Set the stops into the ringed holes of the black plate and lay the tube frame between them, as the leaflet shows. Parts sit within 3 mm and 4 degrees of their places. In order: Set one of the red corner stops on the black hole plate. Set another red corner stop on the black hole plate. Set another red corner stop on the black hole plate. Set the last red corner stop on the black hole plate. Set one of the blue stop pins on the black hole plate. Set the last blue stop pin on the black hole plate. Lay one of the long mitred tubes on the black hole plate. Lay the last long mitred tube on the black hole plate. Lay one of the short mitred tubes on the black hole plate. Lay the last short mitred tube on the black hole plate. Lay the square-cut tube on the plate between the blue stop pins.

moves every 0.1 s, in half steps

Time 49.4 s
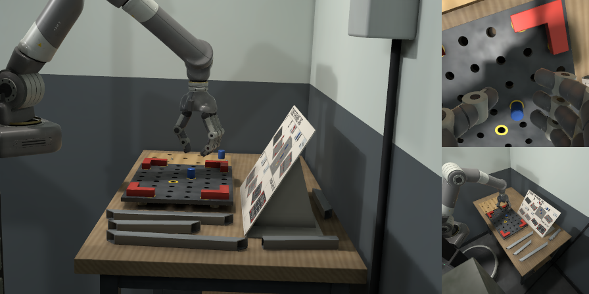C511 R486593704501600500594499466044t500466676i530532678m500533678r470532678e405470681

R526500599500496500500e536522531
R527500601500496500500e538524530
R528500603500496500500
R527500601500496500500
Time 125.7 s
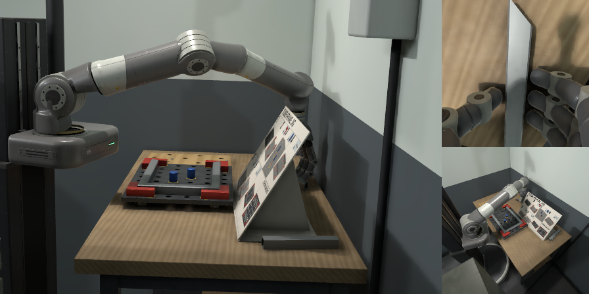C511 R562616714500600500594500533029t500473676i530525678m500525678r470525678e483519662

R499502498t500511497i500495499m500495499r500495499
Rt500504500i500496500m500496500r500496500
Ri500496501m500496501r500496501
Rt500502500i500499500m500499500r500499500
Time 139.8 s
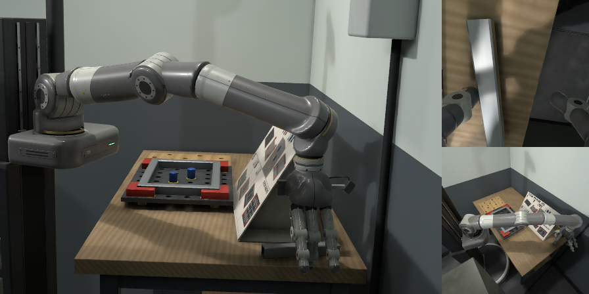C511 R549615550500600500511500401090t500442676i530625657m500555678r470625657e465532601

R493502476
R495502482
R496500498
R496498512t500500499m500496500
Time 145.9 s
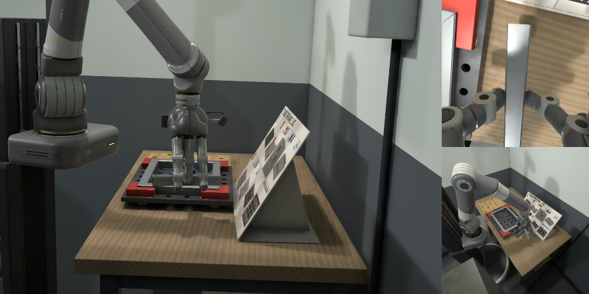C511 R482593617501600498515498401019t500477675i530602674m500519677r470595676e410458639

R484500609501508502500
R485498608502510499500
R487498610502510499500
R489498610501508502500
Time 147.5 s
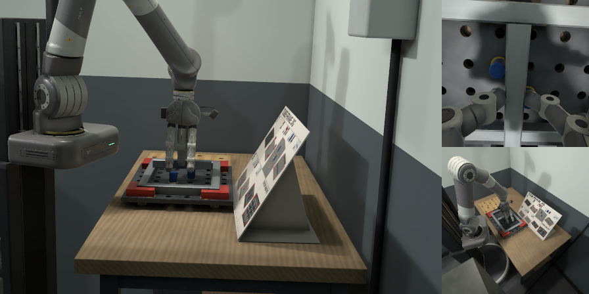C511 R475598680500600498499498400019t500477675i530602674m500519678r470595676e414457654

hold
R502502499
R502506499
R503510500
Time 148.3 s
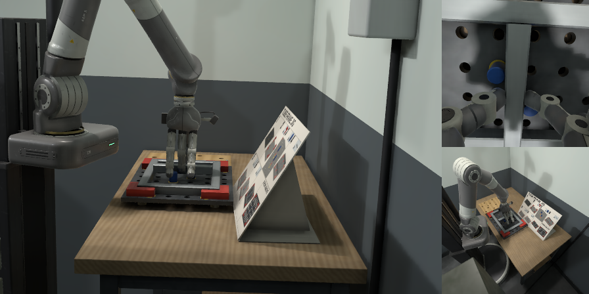C511 R476603680500600498499498400019t500477675i530602674m500519678r470595676e419458651

R500520500500500500500
R500520500
R500518500
R498512501
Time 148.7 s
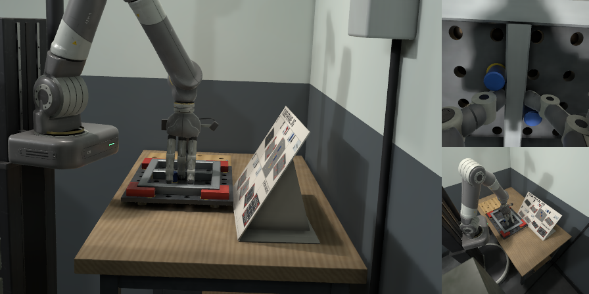C511 R476607680500600498499498400019t500477675i530602674m500519678r470595676e424460650

hold
hold
R500500500t500516494i500505497m500474489
Rt500506498i500502499m500490497
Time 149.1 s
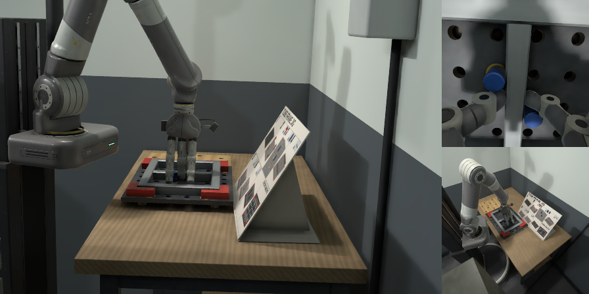C511 R476608680500600498499498400019t500477675i530604673m500519678r470595676e424460650

Rt500499500i500499500m500501500
R500496500t500498500i500498501m500502500
R500482500t500497500m500503500
R500466500t500500499i500497502m500499500
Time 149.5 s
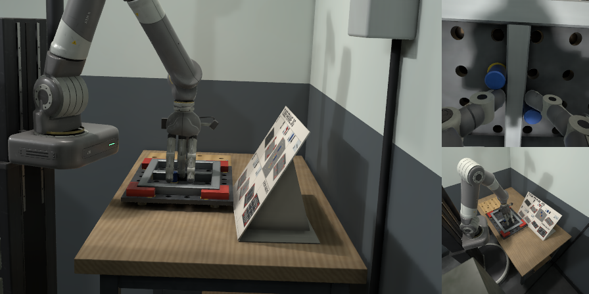C511 R476605680500600498499498400025t500475675i530602674m500523678r470595676e422460650

R499450498t500496500i500504498m500505500r500507497
R500436500t500487501i500514491m500513500r500518490
R499420498t500478501i500518487m500521500r500520488
R496410498t500473501i500513490m500526500r500517488
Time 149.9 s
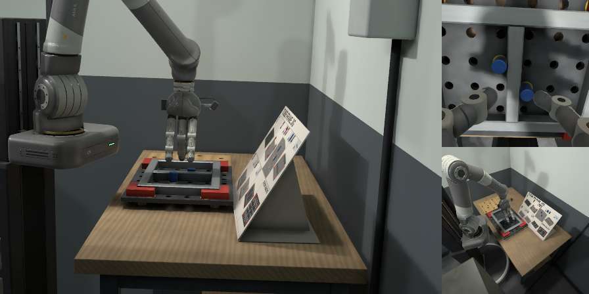C511 R476589679501600498499498400053t500461676i530615665m500537678r470612666e406455659

R490406500501500502500t500478500i500509493m500522500r500513490
R486408500i500507494r500509493
R477430502504500502500
R470458502i500503497r500503498
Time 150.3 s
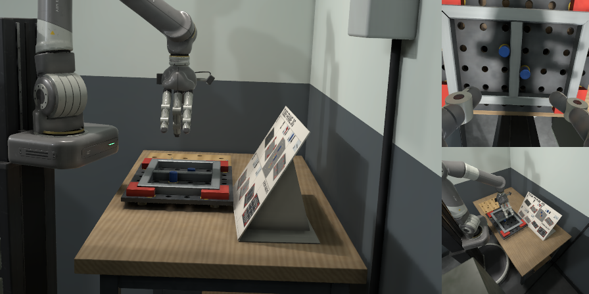C511 R472572680501600500499500400088t500444676i530623658m500555678r470623658e386455676

R466482500t500498500e456506521
R467496499e466504504
R479500498e480502497
R492500499e495500496
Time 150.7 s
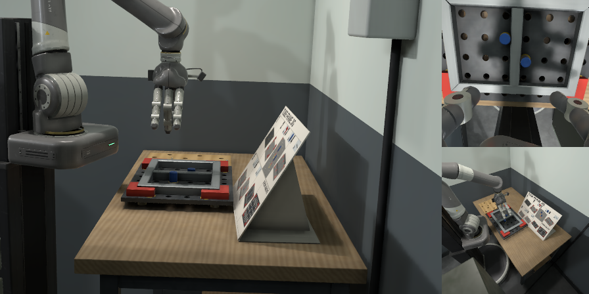C511 R466571680500600500499500400089t500443676i530624657m500555678r470624657e378457679

hold
hold
hold
hold
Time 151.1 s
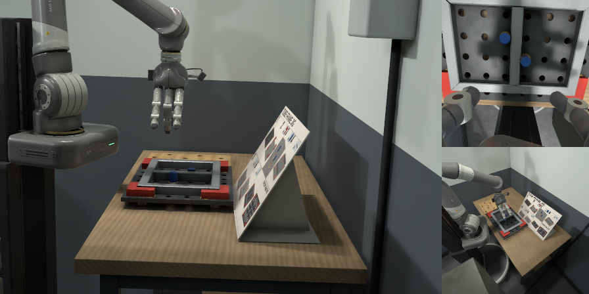C511 R466571680500600500499500400089t500443676i530624657m500555678r470624657e378456679

hold
hold
hold
hold
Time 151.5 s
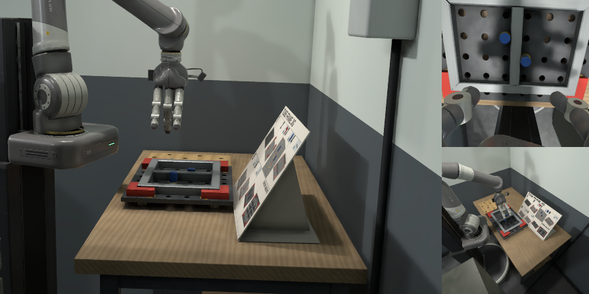C511 R466571680500600500499500400089t500443676i530624657m500555678r470624657e378456679

hold
hold
hold
hold
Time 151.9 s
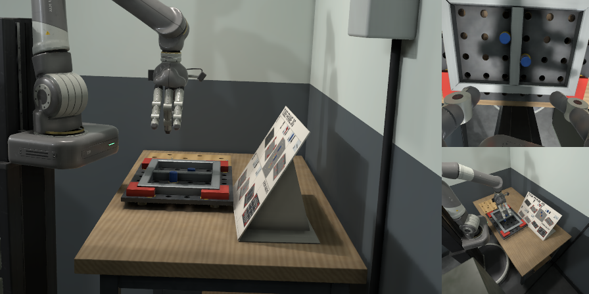C511 R466571680500600500499500400089t500443676i530624657m500555678r470624657e378456679

done
